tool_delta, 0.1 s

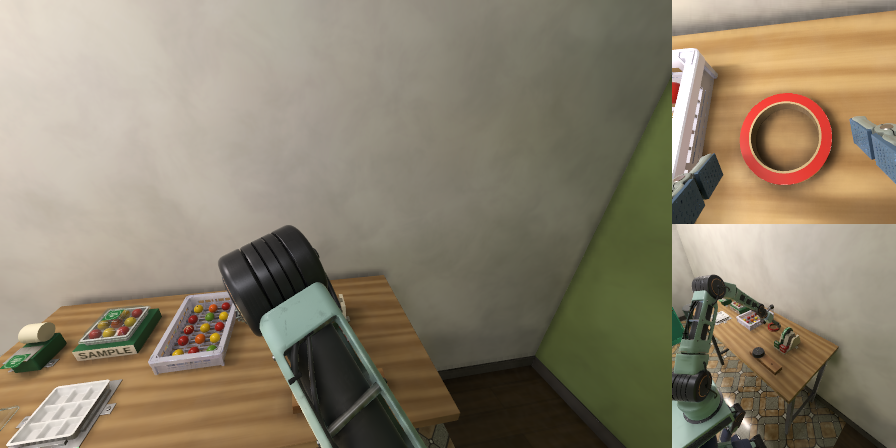R -237 607 624, -22 81 54, 93 0 37, 126. Base. Camera 1508, 0 41 91, 100 0 0

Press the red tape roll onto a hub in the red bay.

R501501506 B500500500
